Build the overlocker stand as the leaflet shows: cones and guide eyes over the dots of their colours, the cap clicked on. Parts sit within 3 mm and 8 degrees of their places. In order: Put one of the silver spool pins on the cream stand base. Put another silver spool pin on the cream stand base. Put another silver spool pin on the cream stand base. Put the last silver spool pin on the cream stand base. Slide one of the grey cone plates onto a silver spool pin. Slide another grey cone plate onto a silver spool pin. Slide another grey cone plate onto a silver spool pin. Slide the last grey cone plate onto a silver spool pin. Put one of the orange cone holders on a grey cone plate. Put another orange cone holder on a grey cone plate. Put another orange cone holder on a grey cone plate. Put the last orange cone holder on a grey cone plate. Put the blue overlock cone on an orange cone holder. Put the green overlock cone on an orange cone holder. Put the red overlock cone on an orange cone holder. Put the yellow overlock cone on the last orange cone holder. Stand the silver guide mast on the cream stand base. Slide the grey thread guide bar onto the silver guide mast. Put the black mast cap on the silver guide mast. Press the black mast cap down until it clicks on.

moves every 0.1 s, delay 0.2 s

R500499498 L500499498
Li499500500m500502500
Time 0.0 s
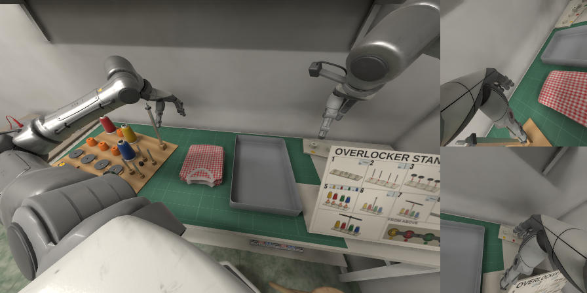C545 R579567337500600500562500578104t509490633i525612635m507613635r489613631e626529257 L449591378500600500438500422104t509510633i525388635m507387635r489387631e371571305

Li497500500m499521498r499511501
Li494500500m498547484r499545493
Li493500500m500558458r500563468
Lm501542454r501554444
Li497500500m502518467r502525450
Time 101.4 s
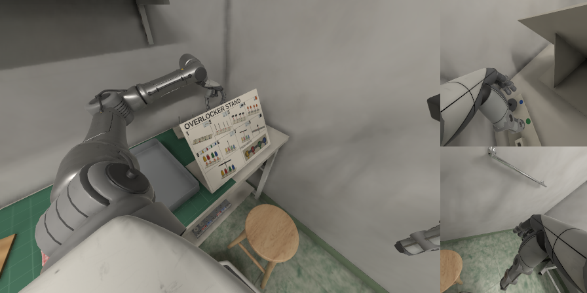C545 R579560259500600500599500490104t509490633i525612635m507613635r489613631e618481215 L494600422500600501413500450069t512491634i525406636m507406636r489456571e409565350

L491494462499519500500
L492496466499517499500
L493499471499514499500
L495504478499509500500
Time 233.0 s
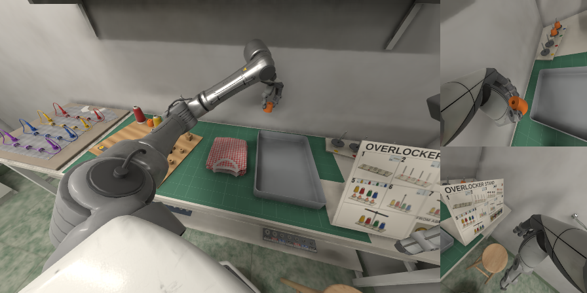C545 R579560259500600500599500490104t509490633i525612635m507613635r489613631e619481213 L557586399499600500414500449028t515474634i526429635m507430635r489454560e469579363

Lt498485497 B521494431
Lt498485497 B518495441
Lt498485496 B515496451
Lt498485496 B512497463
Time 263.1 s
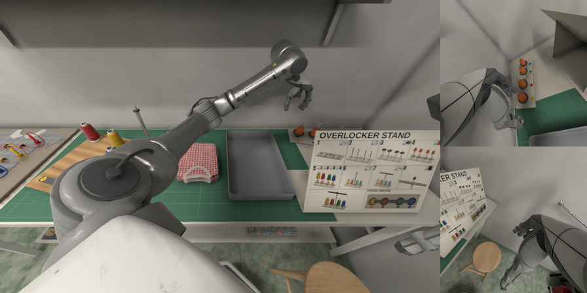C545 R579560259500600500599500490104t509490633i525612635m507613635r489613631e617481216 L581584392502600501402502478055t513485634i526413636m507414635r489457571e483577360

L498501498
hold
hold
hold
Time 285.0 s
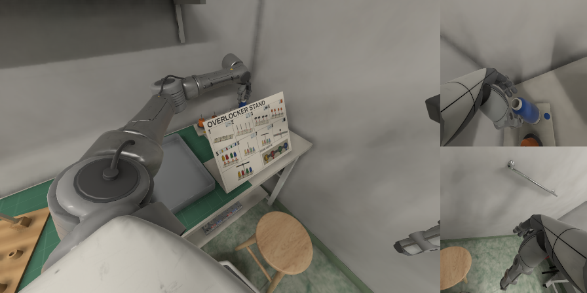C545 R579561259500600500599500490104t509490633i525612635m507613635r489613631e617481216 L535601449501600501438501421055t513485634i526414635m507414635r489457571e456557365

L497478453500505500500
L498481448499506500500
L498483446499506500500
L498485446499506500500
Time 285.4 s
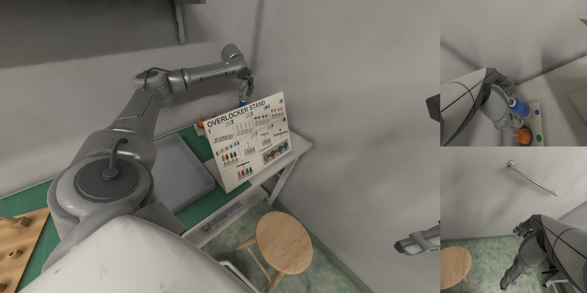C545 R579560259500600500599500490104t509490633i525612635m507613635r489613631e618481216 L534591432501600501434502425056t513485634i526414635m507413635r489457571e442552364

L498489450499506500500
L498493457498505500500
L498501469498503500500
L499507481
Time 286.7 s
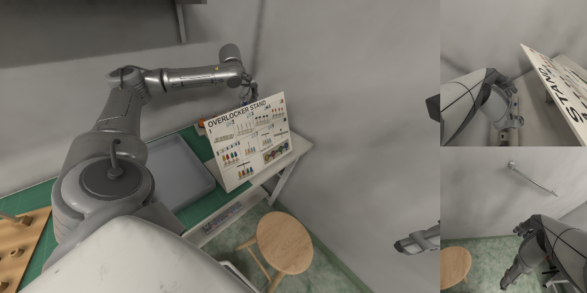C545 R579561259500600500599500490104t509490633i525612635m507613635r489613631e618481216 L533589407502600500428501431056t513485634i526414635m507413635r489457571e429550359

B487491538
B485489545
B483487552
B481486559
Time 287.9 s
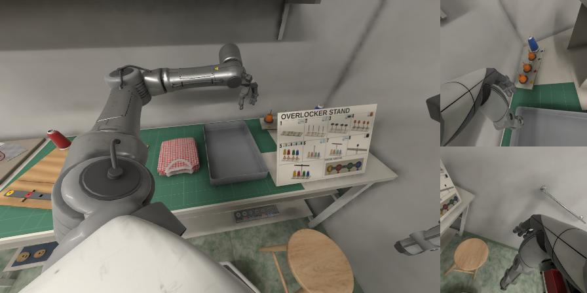C545 R579561259500600500599500490104t509490633i525612635m507613635r489613631e618481218 L533589407502600500428501431056t513485634i526414635m507413635r489457571e425550356

B472478587
B472478587
L501498498 B472478586
B473478585
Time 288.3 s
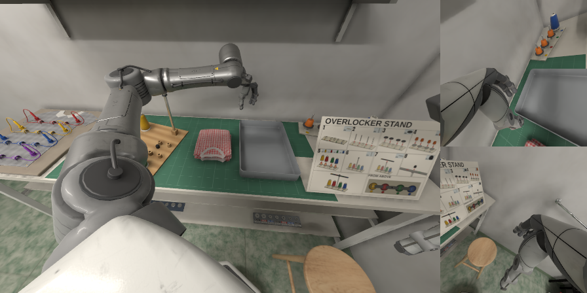C545 R579560259500600500599500490104t509490633i525612635m507613635r489613631e618481218 L533589407502600500428501431056t513485634i526414635m507413635r489457571e425550356

B474479582
B475480579
B475482575
B477483571
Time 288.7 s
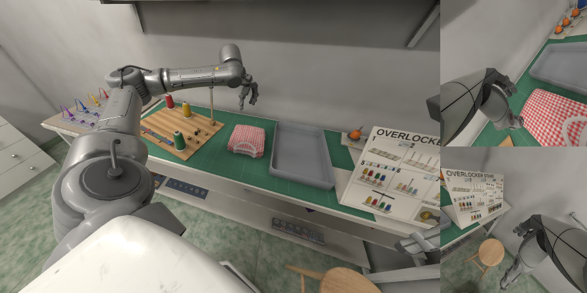C545 R579561259500600500599500490104t509490633i525612635m507613635r489613631e618481218 L533589407502600500428501431056t513485634i526414635m507413635r489457571e426550357

B479484566
B481485560
B482486554
B484488547
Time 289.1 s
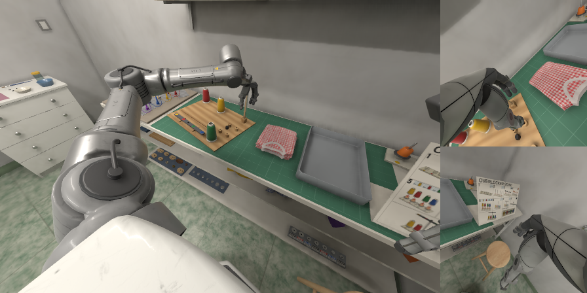C545 R579560259500600500599500490104t509490633i525612635m507613635r489613631e618481217 L533589407502600500428501431056t513485634i526414635m507413635r489457571e427550358

B486490540
B489492533
B492494526
B494496518
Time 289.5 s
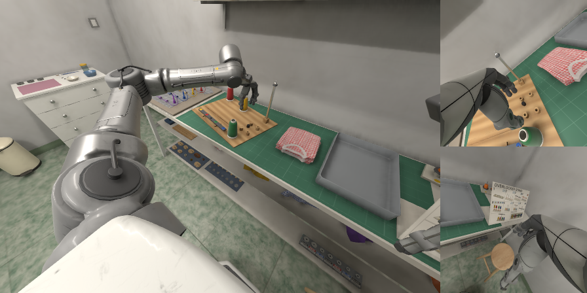C545 R579561259500600500599500490104t509490633i525612635m507613635r489613631e618481217 L533589407502600500428501431056t513485634i526414635m507413635r489457571e428550359

B497498510
hold
hold
hold
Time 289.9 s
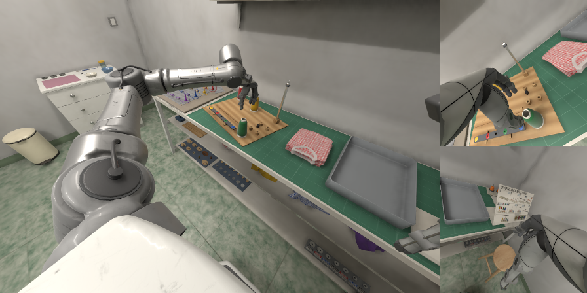C545 R579561259500600500599500490104t509490633i525612635m507613635r489613631e618481216 L533589407502600500428501431056t513485634i526414635m507413635r489457571e430550361

hold
hold
L499495500500499500500
L499494502500497500500
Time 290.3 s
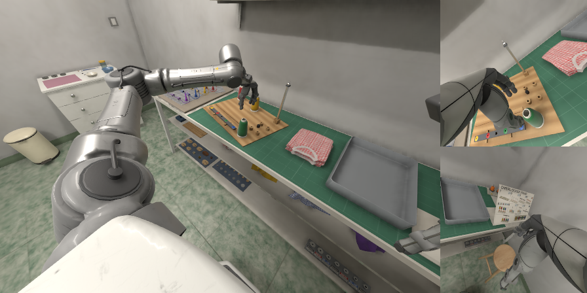C545 R579561259500600500599500490104t509490633i525612635m507613635r489613631e618481216 L533589407502600500428501431056t513485634i526414635m507413635r489457571e430550360

L499496503500493501500
L499502503500491501500
L498508503501492501500
L498515502501494501500
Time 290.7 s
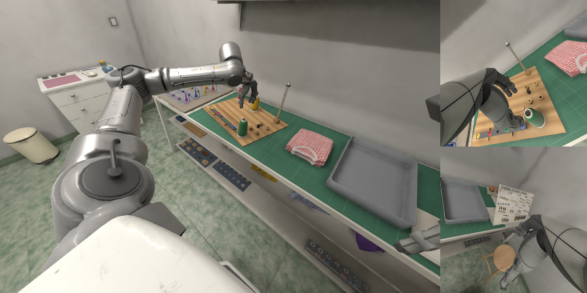C545 R579561259500600500599500490104t509490633i525612635m507613635r489613631e618481216 L533588408501600500432500426056t513485634i526414635m507413635r489457571e431550361

L499526501
L500534500
L500533499
L500526499
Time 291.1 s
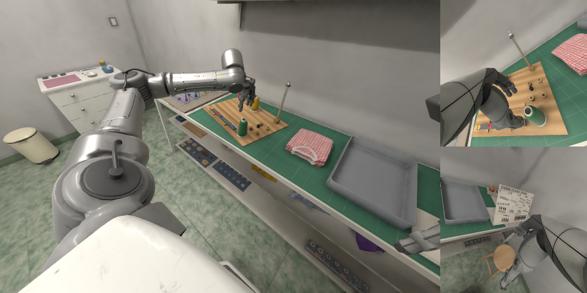C545 R579561259500600500599500490104t509490633i525612635m507613635r489613631e618481216 L532597410500600500438500422056t513485634i526414635m507413635r489457571e431555361

L500515499
L500506498500499500500
hold
hold
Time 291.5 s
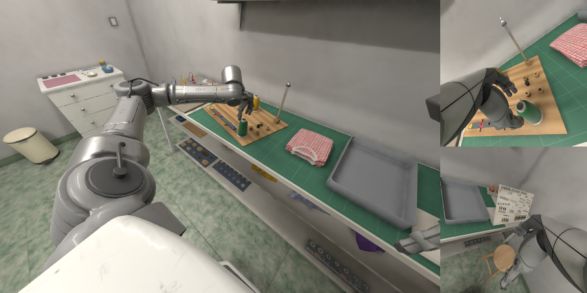C545 R579561259500600500599500490104t509490633i525612635m507613635r489613631e618481216 L532606410500600500438500422056t513485634i526414635m507413635r489457571e431559361

hold
L500504499
L500511499
L500518499
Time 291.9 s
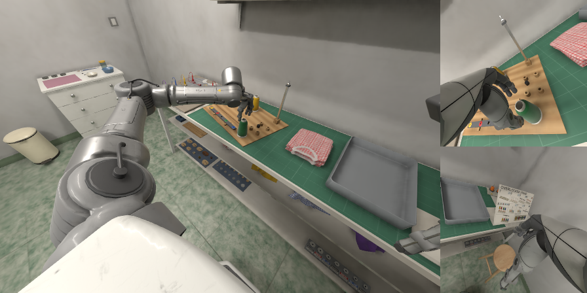C545 R579561259500600500599500490104t509490633i525612635m507613635r489613631e618481216 L532607410500600500438500421056t513485634i526414635m507413635r489457571e431560361

L500521499t500497500i500502500m499502500
L500520498t501494500i500505500m499505500
L500515498m500505500e502506500
L500507498t501495500i500505500m500505500
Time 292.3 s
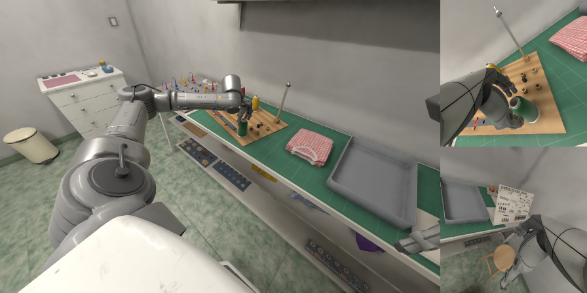C545 R579561259500600500599500490104t509490633i525612635m507613635r489613631e618481216 L532616410500600500438500421051t513483634i526415635m507415635r489457571e431564360

L500501499t501496500i500505500m500505500
Lt501496500i500505500m500505500
Lt501496500i500505500m500505500
Lt500499500i499500500m500501500
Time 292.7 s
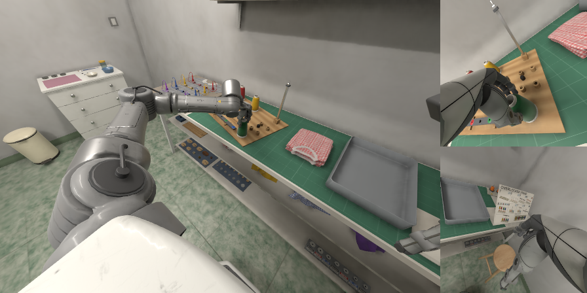C545 R579560259500600500599500490104t509490633i525612635m507613635r489613631e618481216 L532618410500600500438500421041t514478634i526421635m507421636r489457571e431564360

Lt500493499i499502500m500502499r500500499
Lt501487497i499504499m500504498r500500497
Lt501485497i499507499m500506498
Lt501486497r500500497
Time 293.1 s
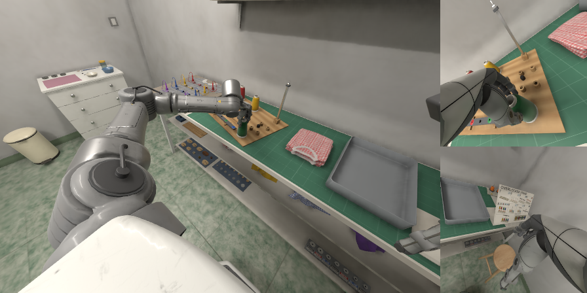C545 R579560259500600500599500490104t509490633i525612635m507613635r489613631e618481216 L532618410500600500438500421039t514477634i525421636m507422635r489456570e431564360

Lt501486497i499509498m500508498r500500497
Lt501486497r500500497
Lt501486497r500500497
Lt501485497i500507499r500499497
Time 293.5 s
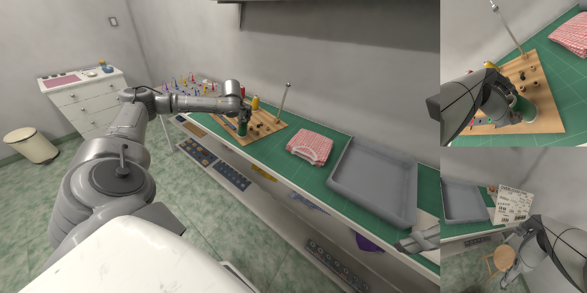C545 R579560259500600500599500490104t509490633i525612635m507613635r489613631e618481216 L532618410500600500438500421038t514477634i525422635m507423635r489456566e431564360

Lt501485497r500499497
L500494498t501485497r500499497
L500485498t501485497r500499498
L501472498t501485497
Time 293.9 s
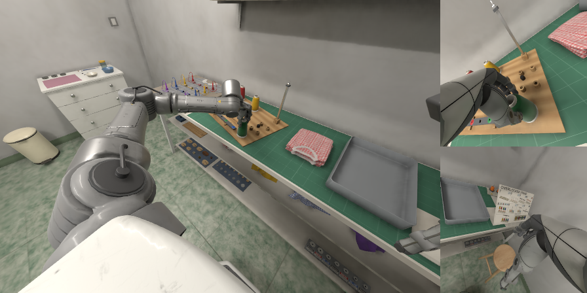C545 R579560259500600500599500490104t509490633i525612635m507613635r489613631e618481216 L532617410500600500438500421038t514477634i526422635m507423635r489455562e431564360

L503459497t501485497r500498499
L509450494500501500500t501485497
L516447491t501485497
L523453487500502500500t501485497
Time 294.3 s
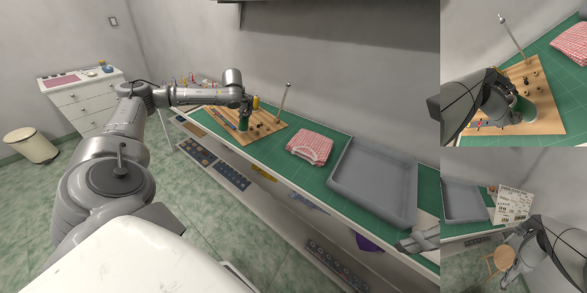C545 R579560259500600500599500490104t509490633i525612635m507613635r489613631e618481216 L533603409500600500438500422038t514477634i526422635m507423635r489453560e432557361

L528465483500503500500t501485497
L527480484t501485497e524493506
L521494488t501485497
L512501492t501485497
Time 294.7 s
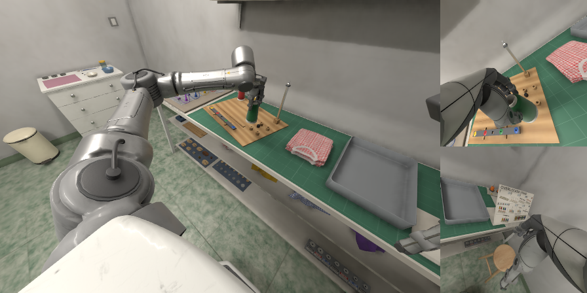C545 R579560259500600500599500490104t509490633i525612635m507613635r489613631e618481216 L544588403500600500436500424038t514477634i526422635m507423635r489453560e441552364

Lt501485497
Lt501485497
Lt501485497
Lt501485497
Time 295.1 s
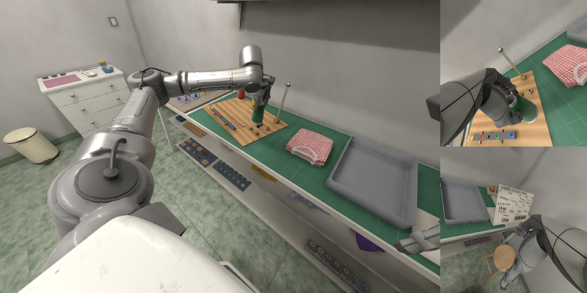C545 R579560259500600500599500490104t509490633i525612635m507613635r489613631e618480216 L547589402500600500436500424038t514477634i526422635m507423635r489453560e443553364

Lt501485497
Lt501485497
L500499499t501485497
Lt501485497
L500499499t501485497
Lt501485497
Lt501485497
Lt501485497
Lt501485497 B502501496
Lt501485497 B505503488
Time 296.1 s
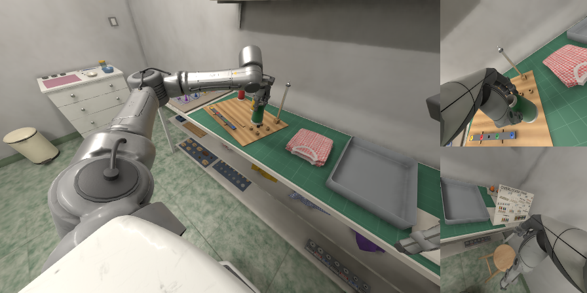C545 R579560259500600500599500490104t509490633i525612635m507613635r489613631e618481216 L547589402500600500436500424038t514477634i526422635m507423635r489453560e443553364

Lt501485497 B509505479
Lt501485497 B512507471
Lt501485497 B516509462
Lt501485497 B519510454
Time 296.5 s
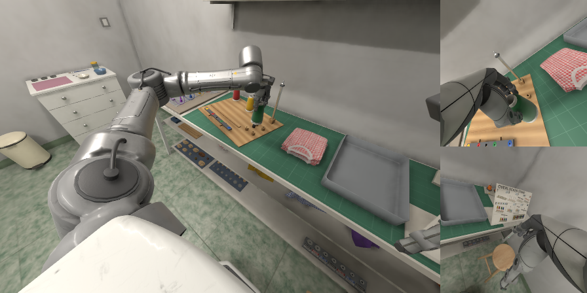C545 R579560259500600500599500490104t509490633i525612635m507613635r489613631e618481216 L547589402500600500436500424038t514477634i526422635m507423635r489453560e444553364

Lt501485497 B522511447
Lt501485497 B525513440
Lt501485497 B528515433
Lt501485497i499508498 B531516428
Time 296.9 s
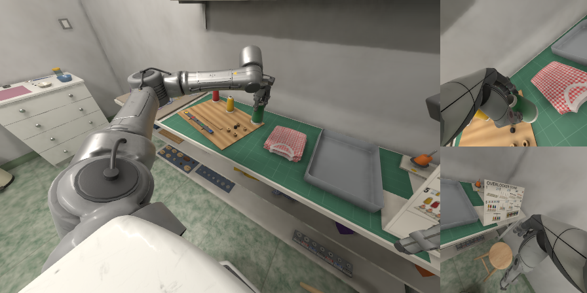C545 R579560259500600500599500490104t509490633i525612635m507613635r489613631e618481216 L547589402500600500436500424038t514477634i526422635m507423635r489453560e444553364

Lt501485497 B533516424
Lt501485497 B534516420
Lt501485497i499507499 B535517417
Lt501485497 B536518415
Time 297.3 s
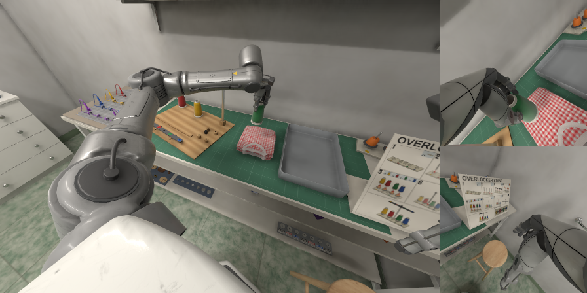C545 R579560259500600500599500490104t509490633i525612635m507613635r489613631e618481215 L547589402500600500436500424038t514477634i526423635m507423635r489453560e444553364

Lt501485497 B537518413
Lt501485497 B537517414
Lt501485497 B536517415
Lt501485497 B535517417
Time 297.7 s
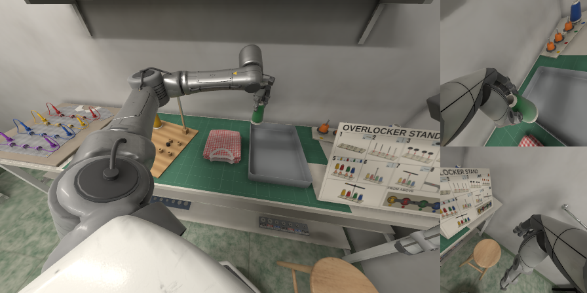C545 R579560259500600500599500490104t509490633i525612635m507613635r489613631e618481215 L547589402500600500436500424038t514477634i526422635m507423635r489453560e444553364

Lt501485497 B534517419
Lt501485497 B533516423
Lt501485497 B530516428
Lt501485497m499506498 B528515433
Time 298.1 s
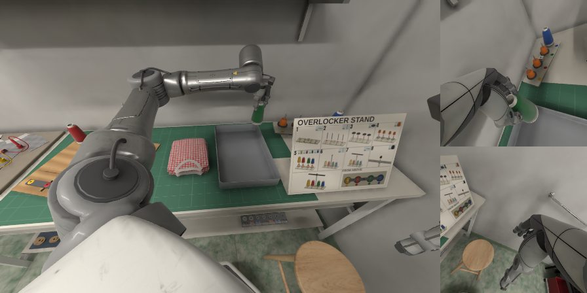C545 R579560259500600500599500490104t509490633i525612635m507613635r489613631e618481215 L547589402500600500436500424038t514477634i526422635m507423635r489453560e443553364

Lt501485497 B526513439
Lt501485497 B523511446
Lt501485497 B519510453
Lt501485497 B516509461
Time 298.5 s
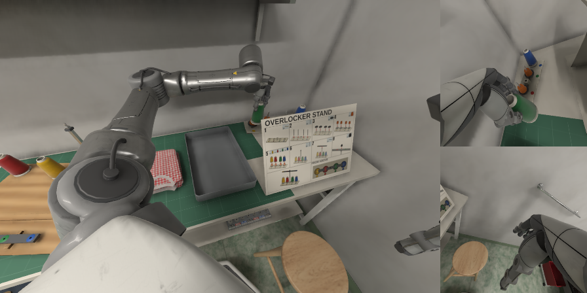C545 R579560259500600500599500490104t509490633i525612635m507613635r489613631e618480215 L547589402500600500436500424038t514477634i526422635m506423635r489453560e443553364

Lt501485497 B513507469
Lt501485497 B509505478
Lt501485497 B505503487
Lt501485497
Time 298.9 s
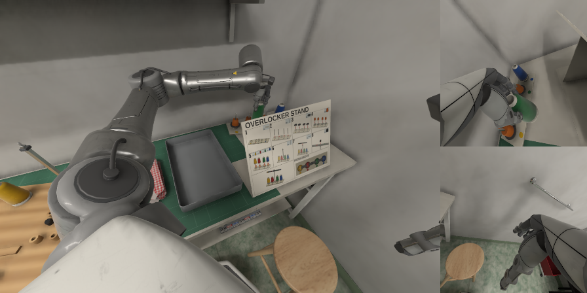C545 R579560259500600500599500490104t509490633i525612635m507613635r489613631e617480215 L547589402500600500436500424038t514477634i526422635m506423635r489453560e443553364

Lt501485497i499508498
Lt500485497
Lt500485497
Lt500485497
